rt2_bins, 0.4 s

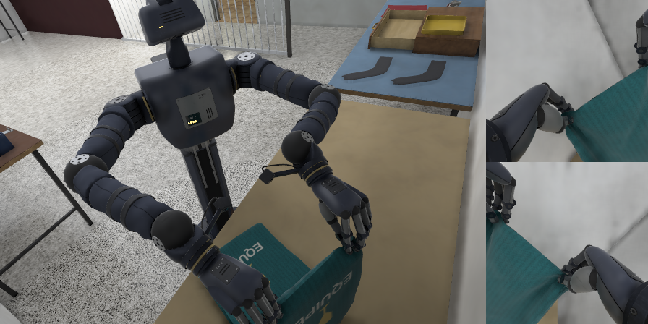R 814 -121 397, 43 22 -88, 79 37 48, 0, tips 20 39 125, 22 55 127, 3 50 126, -13 47 121, -28 49 109. L 778 76 398, 50 -5 -86, -86 -10 -50, 2, tips 12 -38 124, 22 -53 126, 5 -56 128, -13 -48 122, -27 -49 109. Base. Camera 1025 -190 942, -71 25 -66, 44 89 -15

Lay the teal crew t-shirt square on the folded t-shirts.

0 128 129 115 128 128 128 255 128 128 128 128 128 128 128 128 128 128 128 128 128 128 128 129 128 115 128 128 128 255 128 128 128 128 128 128 128 128 128 128 128 128 128 128 128 128 128 128
